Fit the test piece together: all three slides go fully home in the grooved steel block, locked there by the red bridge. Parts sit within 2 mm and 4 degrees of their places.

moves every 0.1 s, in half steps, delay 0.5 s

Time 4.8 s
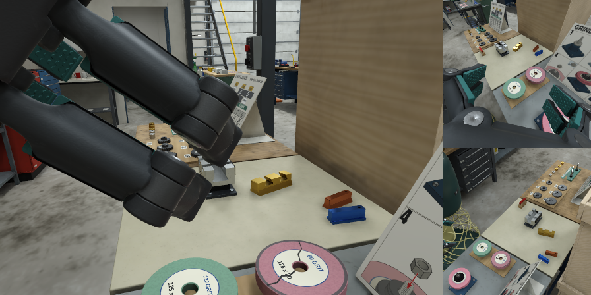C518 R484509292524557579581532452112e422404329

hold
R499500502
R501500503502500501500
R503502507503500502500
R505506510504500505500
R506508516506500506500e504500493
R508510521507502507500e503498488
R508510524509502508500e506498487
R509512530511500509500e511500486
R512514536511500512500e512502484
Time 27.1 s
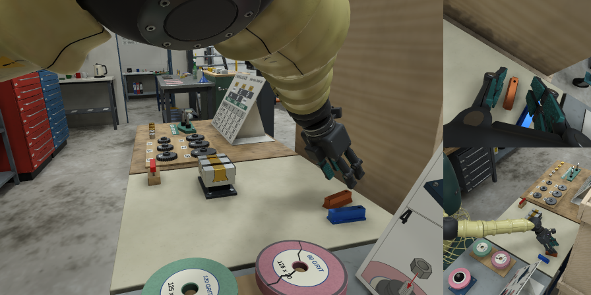C518 R569567410551581530550501413049e495485287

R496536502500498500490
R496540502
R497528501500498500495
R497522501
R497516501
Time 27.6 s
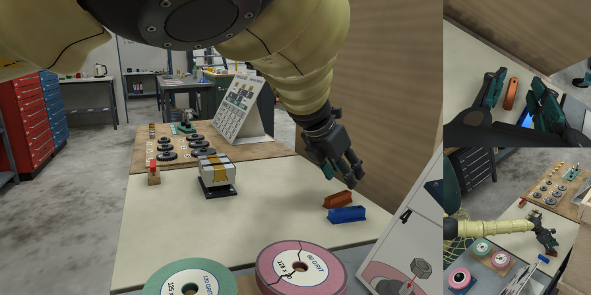C518 R569568410551580530550500413049e495485288

R499510502
R499502502
hold
R497498501498500499465
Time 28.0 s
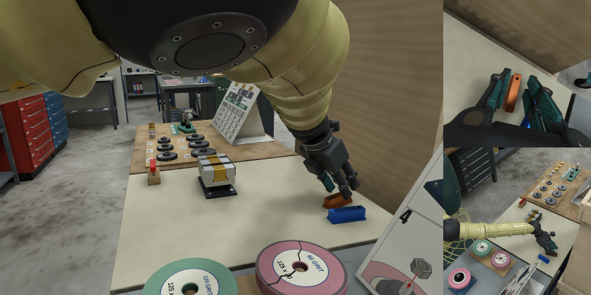C518 R569576410551581531551500414035e496488289

hold
R499498502
hold
hold
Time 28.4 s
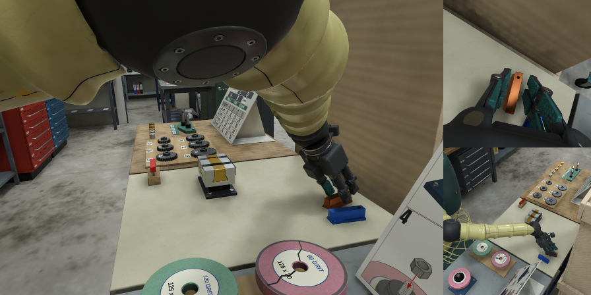C518 R568577410551581531551500414035e496489289

hold
R500476500
R499452502
R497420501503502499500
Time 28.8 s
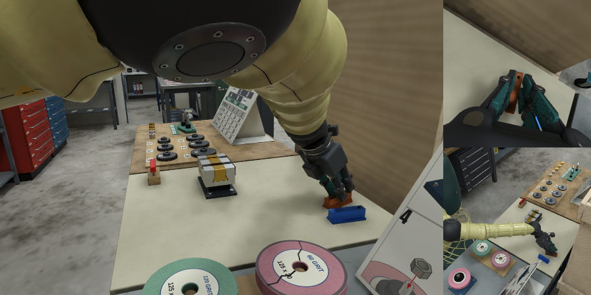C518 R568577410551581530551500414015e496488289

R490406501500504500500
R469410508500506500500
R438436520500506500500
R408464529498506499500e490468508
R389484533500508500500
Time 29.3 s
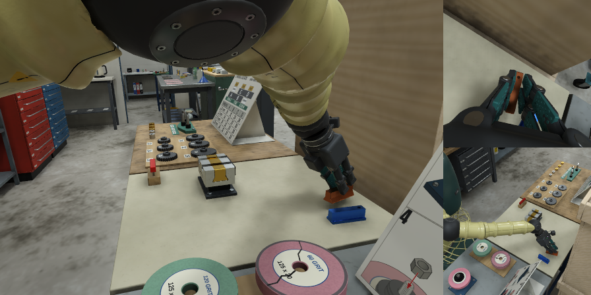C518 R568568410551580530551500414015e495485288

R379494537500510500500
R376498537500510500500
R376498537499510502500
R376498537499510502500
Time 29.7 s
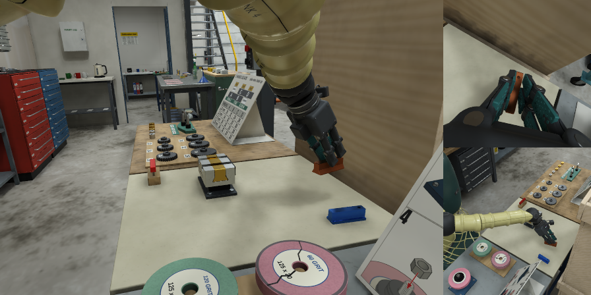C518 R556554413553580528547500412015e492476287

R376500537499512502500
R379500537500512500500
R376500538500510500500e485480569
R376500538500510500500
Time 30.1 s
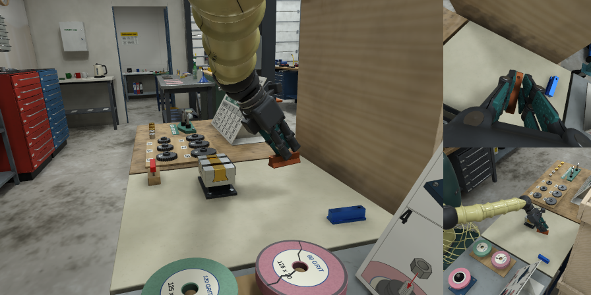C518 R530553421555580524540500409015e490469294

R376500537499510502500
R378498536499508502500
R383500535500506500500
R390506532500506500500
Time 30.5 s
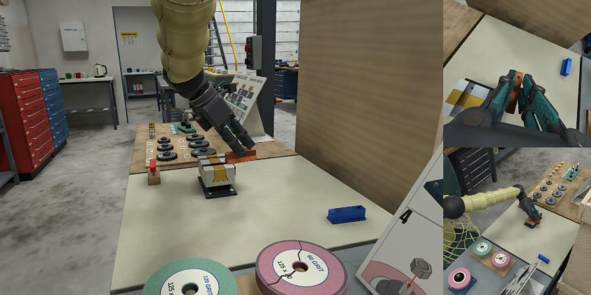C518 R504553429556580520533500405015e487464307

R416518524
R443526518500504500500
R481530511
R512528508
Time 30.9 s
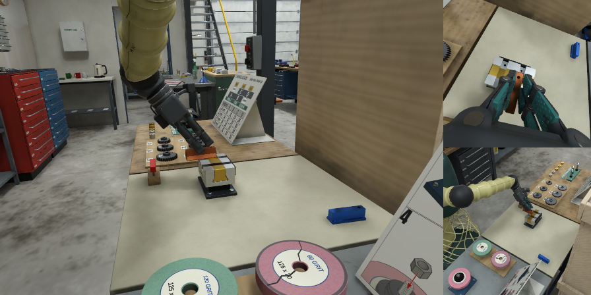C518 R478553437557580516527500404015e481459324

R525518506
R521506504
R511496502
R503496499500500500500
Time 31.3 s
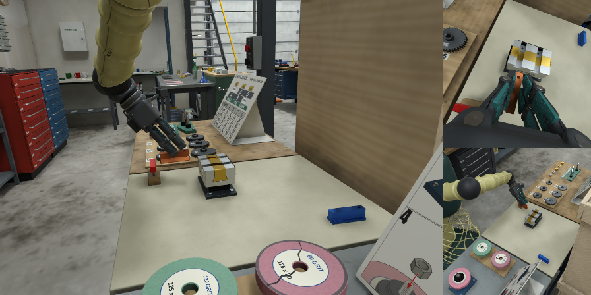C518 R467560441558580514524500403015e478459336

hold
R500498500
hold
hold
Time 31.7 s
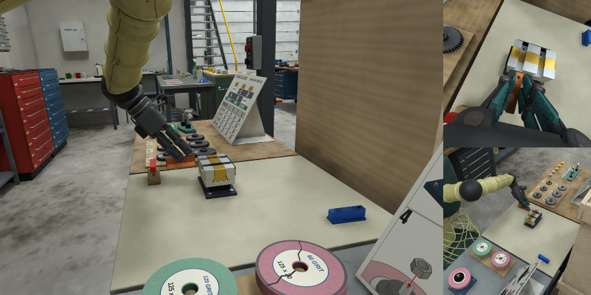C518 R470561442558580514524500403015e479462335

R499498502
R502500504
R507500504
R510498504
R511498502
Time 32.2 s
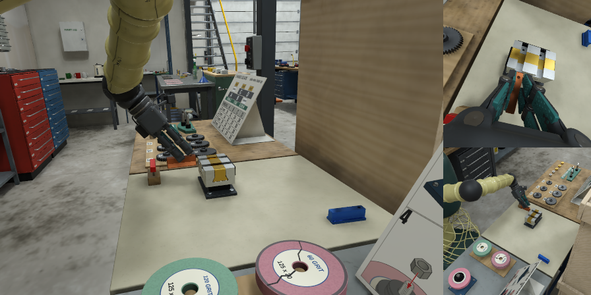C518 R471561442558580514524500403015e479462335

R506498502
R503496502
hold
R502496501
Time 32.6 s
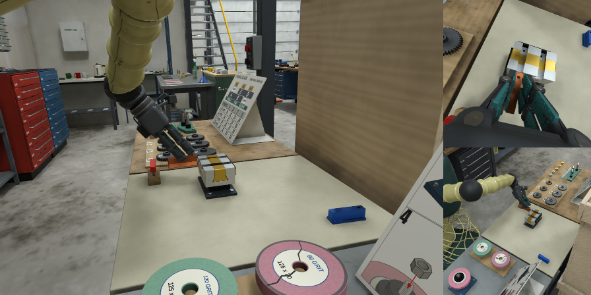C518 R472562443558581514524500403015e480462336

R506496502
R508498503
hold
hold
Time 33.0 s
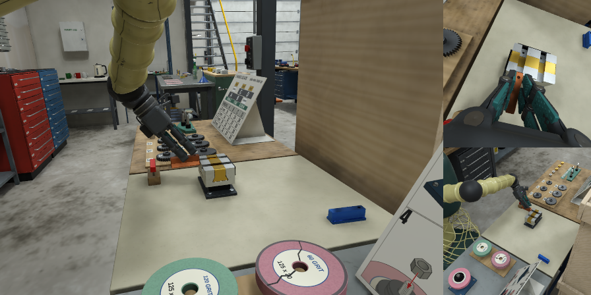C518 R473562443557581514524500403015e480462335

hold
R506498502
R516498505
R522498507
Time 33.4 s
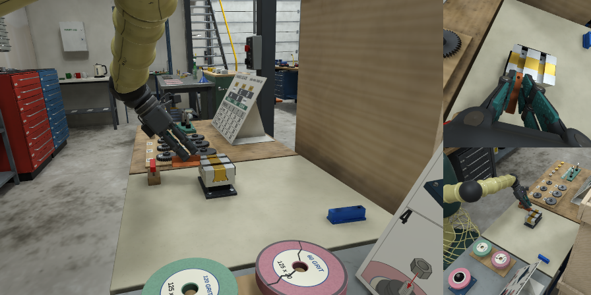C518 R474562444558580514524500403015e480463335

R526498507
R534498510
R544498514e508514495
R546498513e508514495
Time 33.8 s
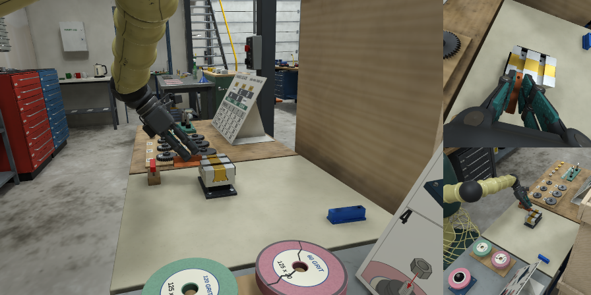C518 R476562444558581514524500403015e480463335

R537498512
R531496510
R530496509
R525498509
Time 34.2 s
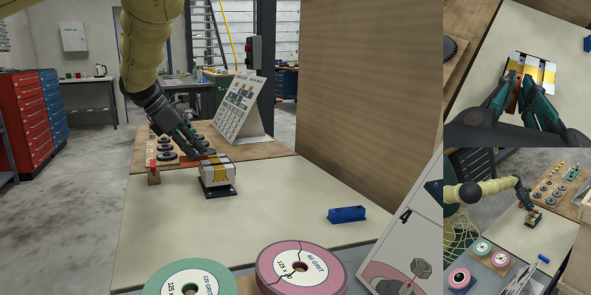C518 R482562445557581514524500403015e482465334

R517496506
hold
R501498503
hold
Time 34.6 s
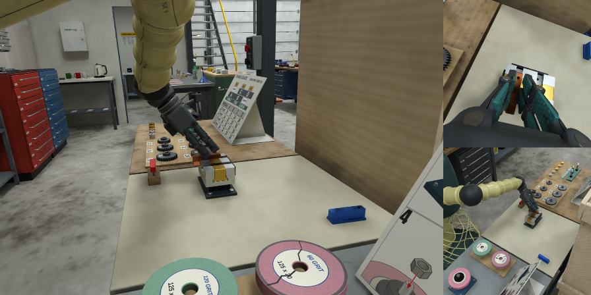C518 R490562447558581514524500403015e483467333

hold
R499498502500500500514
hold
hold
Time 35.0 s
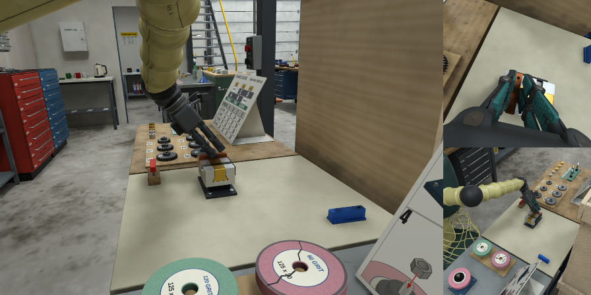C518 R493562448558580514524500403015e483467333

hold
R504490498
R509470494
R531460477500500500503
R565468454500502500500
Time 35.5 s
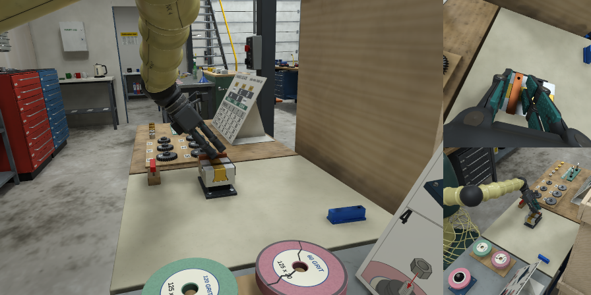C518 R493561448558580514524500403030e483467333

R594484434500502500506
R607494426500502500500
R609498422500504500503
R608498424500504500500
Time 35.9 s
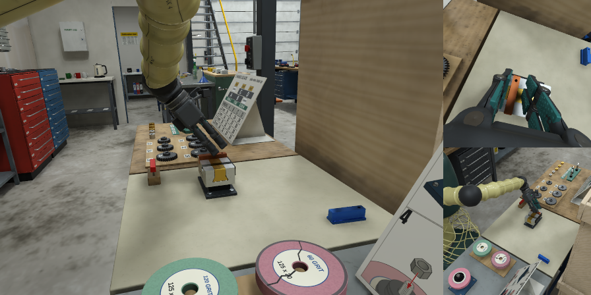C518 R496556446558580514524500403030e483465329

R611502423500504500504
R612508422500506500500
R612514422500506500503e515532431
R609522422
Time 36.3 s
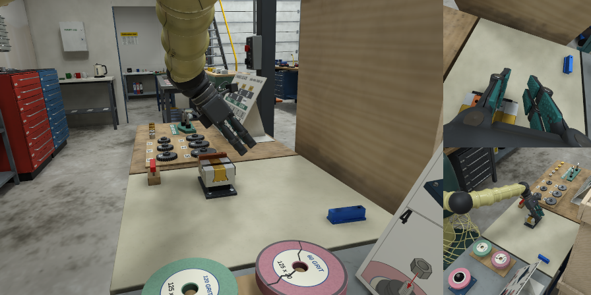C518 R518554430558580513522500402039e487466311

R607528426500504500503
R606530427
R595530433499504497500
R584528439
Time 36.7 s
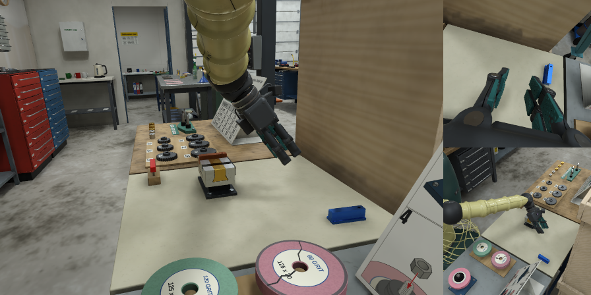C518 R545556411558581511518500402046e491471295

R560524458
R534524477
R514518490
hold
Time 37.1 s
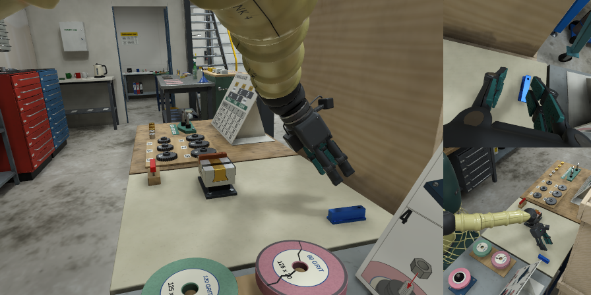C518 R565562397558581509516500401049e493478285

hold
hold
R499500502
hold
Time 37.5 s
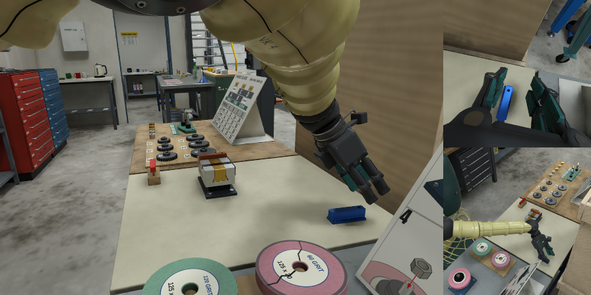C518 R574568391559581509515500401049e494482282

hold
R499500502
hold
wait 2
R476498504500498500500
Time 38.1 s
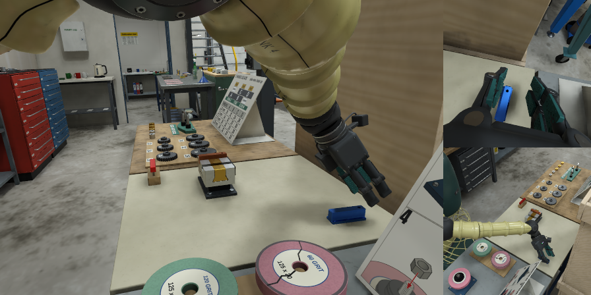C518 R574568391559580509515500401049e494482282

R452498508499496502500
R451498507499496502500
R462498507
R481500504
R492500502
R497500501
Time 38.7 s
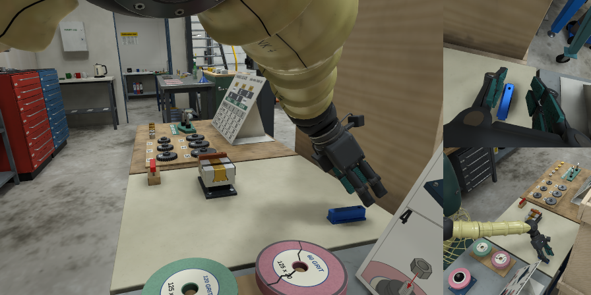C518 R569568391558581510517500401049e493481282

hold
R499502502500500500497
R499516502
R499530502500500500492
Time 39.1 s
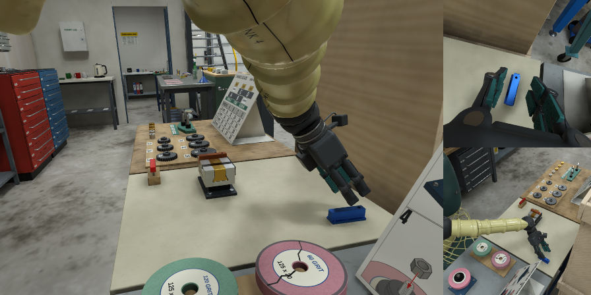C518 R564568392558581510517500402049e493480281

R499532502
R499524502500500500495
R497518501
R497516501
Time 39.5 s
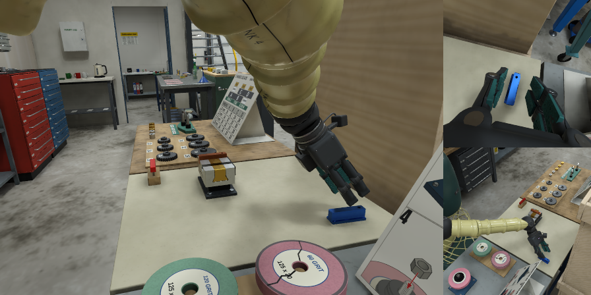C518 R564569392558581510517500402046e493480281

R500510500
R500504500
hold
R497498501501500498465
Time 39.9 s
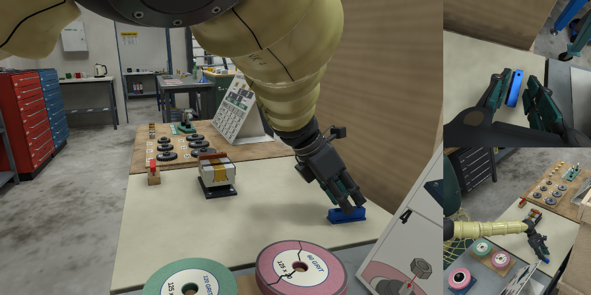C518 R564575392558581510517500402034e494483283

hold
R500498500500500500500
hold
hold
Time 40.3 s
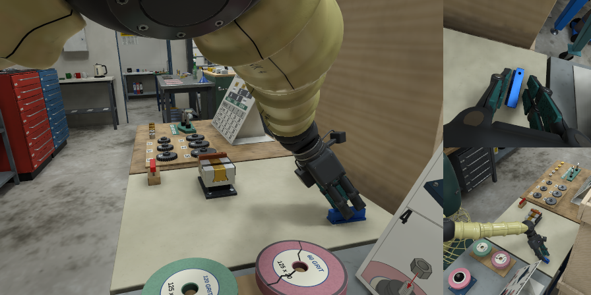C518 R564577392558581510517500402034e494484283

hold
hold
hold
hold
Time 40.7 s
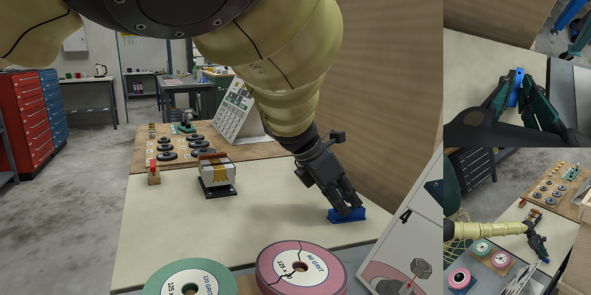C518 R564577392558581510517500402015e494484283

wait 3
R497476501
R497452501
R497426501
R493412503e489470481
R472418511500498500500
R445438519
R416464532
R394484539
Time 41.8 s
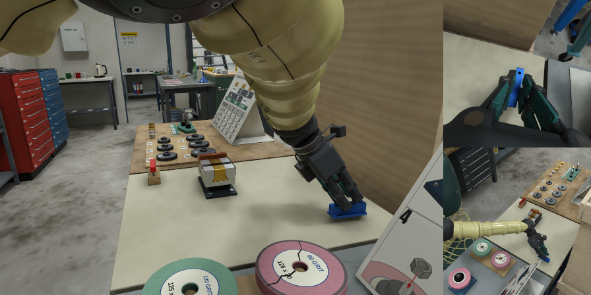C518 R564570392558581510518500402015e493480281

R385496543499498502500
R383498542499496502500
R383500542
R383500542500498500500
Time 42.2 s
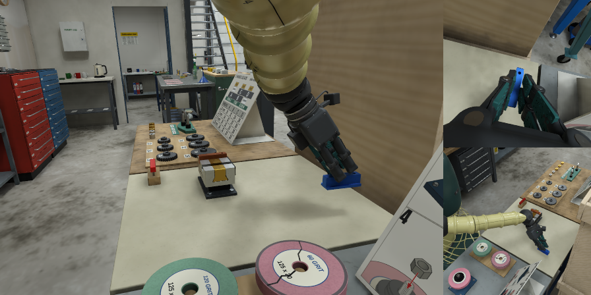C518 R553554396558581511519501402015e490473279

R382500543500498500500
R382500543e493482555
R383500542499498502500
R382502543
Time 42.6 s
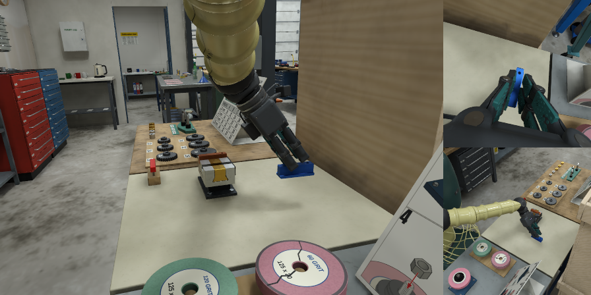C518 R531554404558581512520500402015e489467286

R382500543500498500500
R383500542500498500500
R390502539500498500500
R399508535
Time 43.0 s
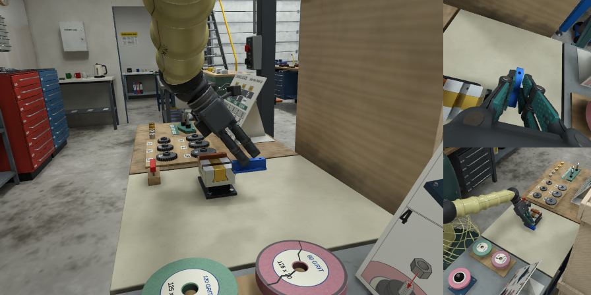C518 R506554413558581513521500402015e487463297

R422518529
R449526520499498502500
R487530513
R515528507
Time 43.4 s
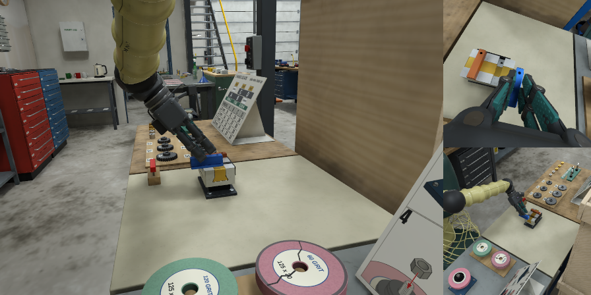C518 R480554422558580514523500403015e483458314

R525518506
R523506505e510514492
hold
hold
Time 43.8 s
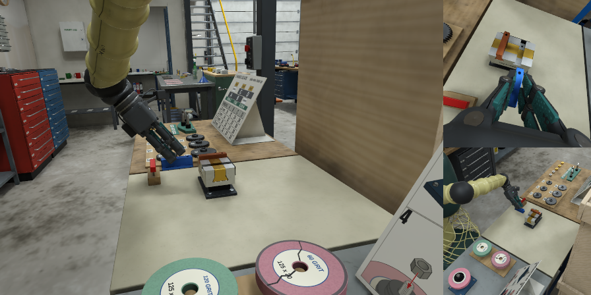C518 R466558428557581514524499403015e481458324

R500498500501500498500
hold
hold
hold
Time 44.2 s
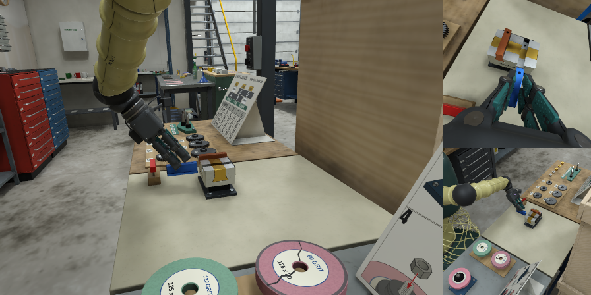C518 R471561429557581514524500403015e483461324

hold
R502500501
R505502503
R508502503
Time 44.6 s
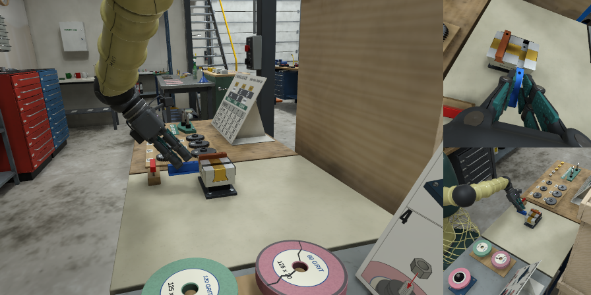C518 R471561429558581514524500403015e483461324

R510500504
R510498504
R506498502
hold
R500498500
R502496501
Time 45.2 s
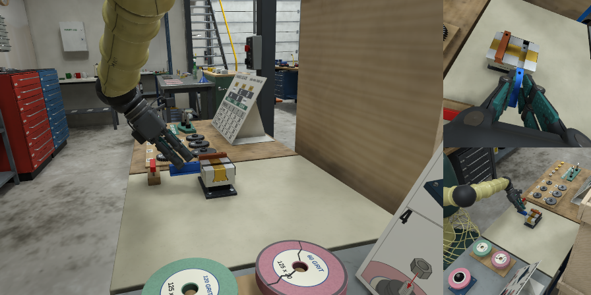C518 R472562429558581514524500403015e483462324

R505498503
R508498503
R504500500
hold
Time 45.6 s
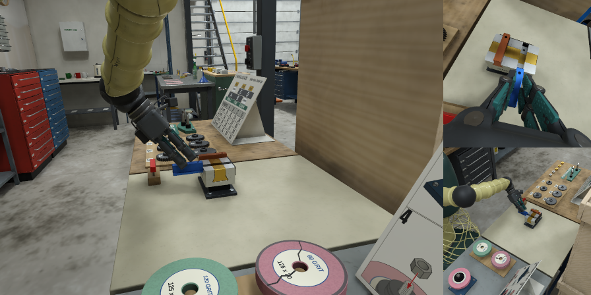C518 R474562430558581514524500403015e483462323

hold
R508498503
R516498505
R523500505
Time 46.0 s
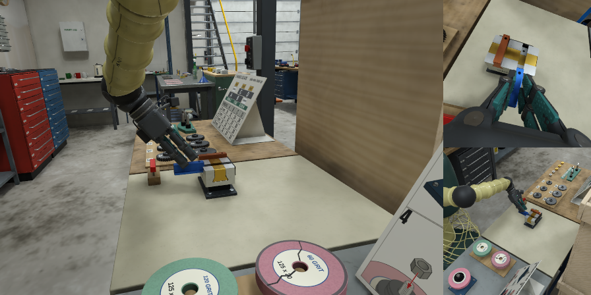C518 R475561430557581514524500403015e483462323

R526500507
R531500508
R534500510
R534500510
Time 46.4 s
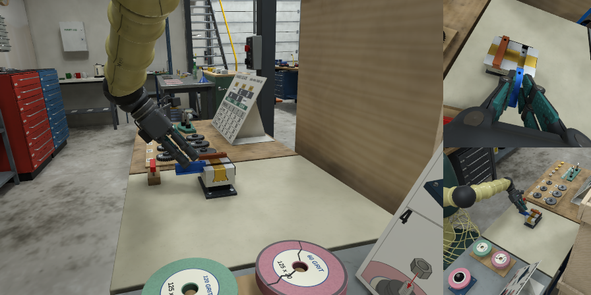C518 R477561431557581514524500403015e484462323

R534500510
R534500510
R531500508
R525500506
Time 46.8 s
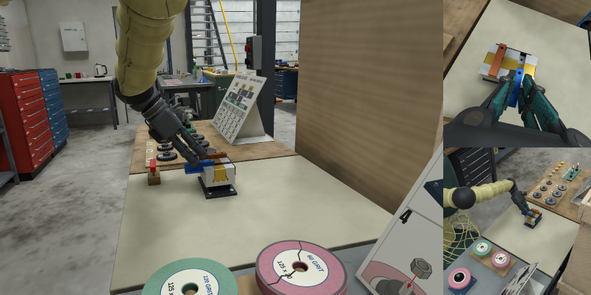C518 R483561432557581514524500403015e484463322

R517500506
R510500504
hold
hold
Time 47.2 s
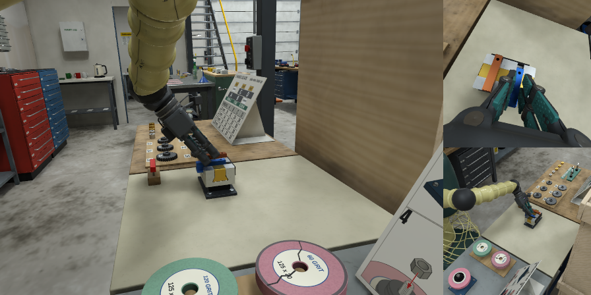C518 R491562434558581514524500403015e485465321

R500500500
hold
hold
hold
